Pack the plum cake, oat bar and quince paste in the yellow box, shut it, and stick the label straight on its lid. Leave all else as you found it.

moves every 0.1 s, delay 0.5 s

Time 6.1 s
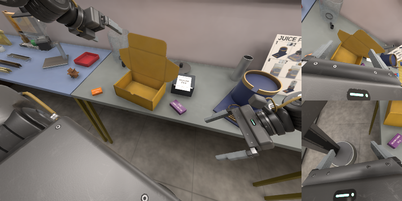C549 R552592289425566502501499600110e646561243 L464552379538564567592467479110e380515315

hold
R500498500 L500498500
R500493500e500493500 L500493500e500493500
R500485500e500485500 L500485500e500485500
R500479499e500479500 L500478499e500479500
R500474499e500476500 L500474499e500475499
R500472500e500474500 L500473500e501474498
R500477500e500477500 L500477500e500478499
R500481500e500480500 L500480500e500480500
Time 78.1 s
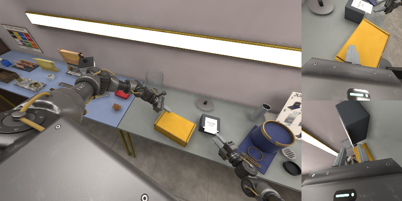C549 R605684334468519593492597478035e619620231 L539675374575565485480500402000e446590354

R493501518
R496501511
hold
hold
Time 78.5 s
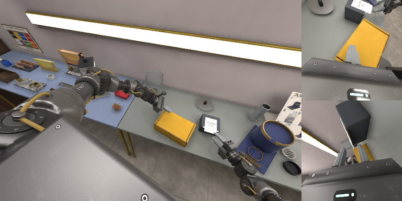C549 R604684339468519593492597478035e616621234 L539675374575565485480500402000e446590354

R500500499500500500465
hold
hold
hold
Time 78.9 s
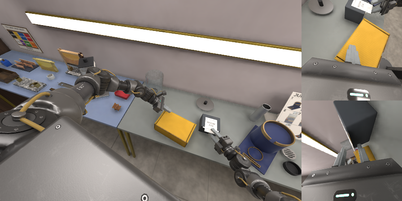C549 R603684342468519593492597477035e612622238 L540675373575565485480500402000e446590353

hold
hold
hold
hold
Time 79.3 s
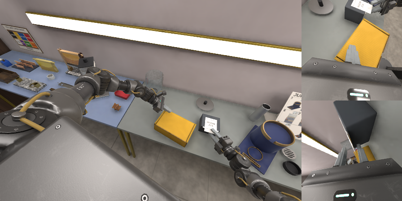C549 R603685342468519593492597477017e611622238 L539675374575565485480500402000e446590354

R500489499
R498476498
R489466497501501500500e537473493
R478463496504503500500e527478494
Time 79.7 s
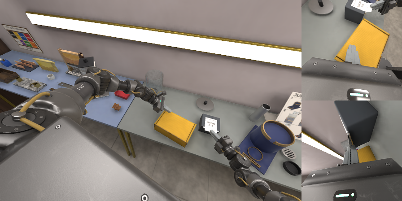C549 R603684342468518593492597478000e611622238 L539675374575565485480500402000e446590354

R464466496507505499500
R454475498508506498500
R447482499507507498500
R446486500506507498500
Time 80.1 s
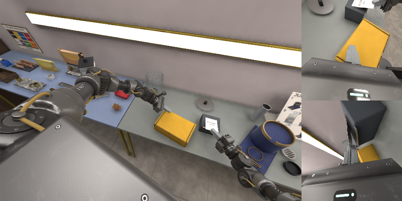C549 R599674342470518594492597479000e622615236 L539675374575565485480500402000e446590354

R446491499504506497500e473517510
R445495500502505497500
R446502504501505498500
R447510506501505498500
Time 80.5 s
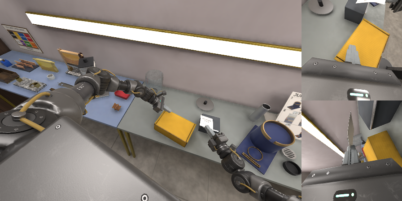C549 R583664341478510597493599488000e622615235 L540675373575565485480500402000e446590354

R451517509501505499500
R457523511501505500500
R469526509
R481526505501502500500
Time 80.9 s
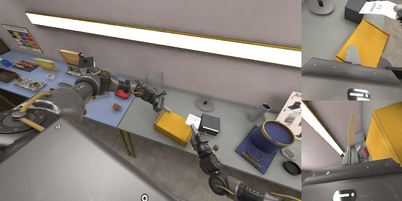C549 R558663342487507599496600492000e608623239 L539675374575565485480500402000e446590354

R492525502
R497521500
R500513499499500500500
L500500500
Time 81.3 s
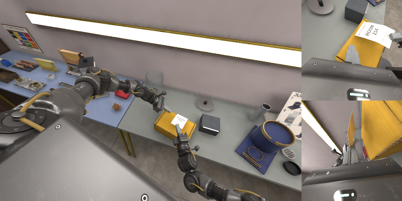C549 R543671345492506600496600494000e585632242 L540675373575565485480500402000e446590354

R501501500
hold
hold
R501500500 L510500493
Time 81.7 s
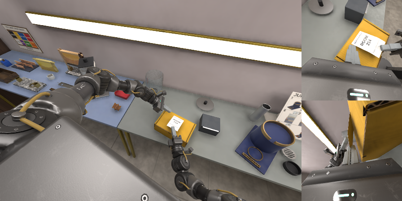C549 R541680346493506600496600494000e573634241 L540675374575565485480500402000e446590354

L521502486
R502500500 L530506480499501499500
L532511479
L526515483
